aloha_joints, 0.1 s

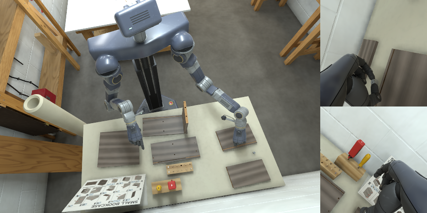R joints 63 21 -76 132 3 -85 24, 449 -171 1046, 29 0 -96, 96 0 29, 51, tips 15 2 124, 15 92 126, 7 44 74, -10 40 66, -22 40 59. L joints 43 39 -25 55 42 -58 -74, 611 435 854, 21 28 -94, -81 59 0, 3, tips 18 -34 106, 19 -58 108, 6 -45 65, -10 -42 58, -22 -41 53. Torso joints 653. Base. Camera 702 -51 2031, -40 5 -91, 31 95 -8
[0.756, 0.686, -0.428, 0.958, 0.727, -1.010, -1.291, 0.03, 0.018, -0.034, 0.106, 0.019, -0.058, 0.108, 0.006, -0.045, 0.065, -0.010, -0.042, 0.058, -0.022, -0.041, 0.053, 1.099, 0.372, -1.329, 2.310, 0.049, -1.489, 0.416, 0.53, 0.015, 0.002, 0.124, 0.015, 0.092, 0.126, 0.007, 0.044, 0.074, -0.010, 0.040, 0.066, -0.022, 0.040, 0.059, 0.653, 0.000, 0.000, 0.000]

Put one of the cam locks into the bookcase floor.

[0.758, 0.684, -0.428, 0.961, 0.728, -1.011, -1.293, 0.00, 0.018, -0.035, 0.105, 0.019, -0.054, 0.105, 0.006, -0.045, 0.065, -0.010, -0.042, 0.058, -0.021, -0.041, 0.052, 1.098, 0.371, -1.331, 2.313, 0.046, -1.492, 0.417, 0.54, 0.015, 0.002, 0.124, 0.015, 0.093, 0.126, 0.007, 0.044, 0.074, -0.010, 0.040, 0.066, -0.022, 0.040, 0.059, 0.653, 0.000, 0.000, 0.000]
